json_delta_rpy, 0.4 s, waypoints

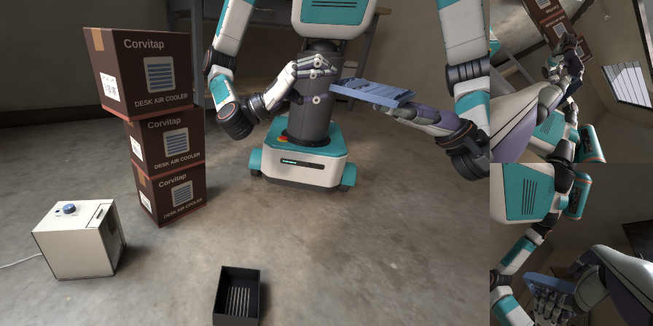R 364 4 491, -15 99 -3, 5 4 100, 39, tips 15 20 122, 21 74 123, 4 74 123, -12 75 120, -28 77 107. L 403 152 529, 4 -35 93, 33 89 32, 27, tips 55 -104 74, 27 -141 92, 5 -150 97, -18 -142 92, -40 -121 80. Camera 919 -44 575, -85 -19 -49, -24 97 5

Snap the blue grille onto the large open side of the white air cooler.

{"right": {"position": {"x": -5.7, "y": -1.4, "z": 2.3}, "rotation": {"roll": 0.4, "pitch": -0.6, "yaw": 1.4}, "grip": 0.42, "thumb": {"thumb_x": 0.2, "thumb_y": -0.4, "thumb_z": -0.3}, "index": {"index_x": 0.0, "index_y": 0.2, "index_z": 0.0}, "middle": {"middle_x": -0.3, "middle_y": -0.4, "middle_z": 0.3}, "ring": {"ring_x": 0.0, "ring_y": -0.1, "ring_z": 0.0}, "little": {"little_x": -0.1, "little_y": 0.0, "little_z": 0.3}}, "left": {"position": {"x": 0.0, "y": 0.0, "z": 0.2}, "thumb": {"thumb_x": -0.7, "thumb_y": -0.3, "thumb_z": 0.2}, "index": {"index_x": -0.1, "index_y": 0.0, "index_z": 0.0}, "middle": {"middle_x": -0.1, "middle_y": 0.8, "middle_z": 0.8}, "ring": {"ring_x": -0.2, "ring_y": 0.2, "ring_z": 0.3}, "little": {"little_x": 0.0, "little_y": 0.5, "little_z": -0.3}}}
